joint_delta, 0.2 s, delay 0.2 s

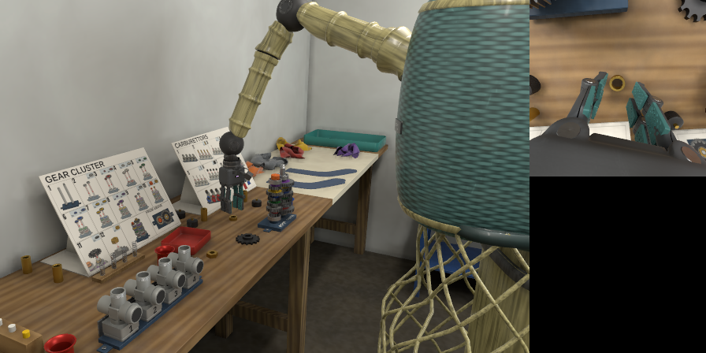R joints 118 36 3 100 125 23 62, 658 -481 55, -1 0 -100, 66 75 0, 44. Torso joints 831. Base. Camera 421 992 601, 8 -96 -28, -100 -9 2

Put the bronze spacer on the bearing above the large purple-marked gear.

R496499501498499496502500
